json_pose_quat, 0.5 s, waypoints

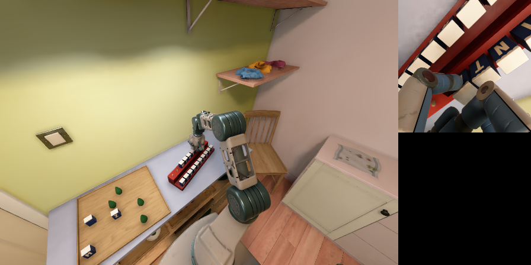R 535 -296 909, 21 -4 -98, 93 31 19, 19, tips 0 -17 157, -23 0 98, 0 21 159, -21 0 125. Base. Camera 6 108 1576, 61 -50 -62, -64 -77 0
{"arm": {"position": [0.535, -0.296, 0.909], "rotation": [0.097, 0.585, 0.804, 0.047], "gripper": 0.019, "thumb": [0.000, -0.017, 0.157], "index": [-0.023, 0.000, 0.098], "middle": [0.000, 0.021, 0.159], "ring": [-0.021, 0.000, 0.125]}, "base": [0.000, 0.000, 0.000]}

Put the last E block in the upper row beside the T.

{"arm": {"position": [0.541, -0.300, 0.904], "rotation": [0.045, 0.590, 0.805, 0.039], "gripper": 0.004, "thumb": [0.000, -0.010, 0.153], "middle": [0.000, 0.010, 0.154], "ring": [-0.021, 0.000, 0.124]}}
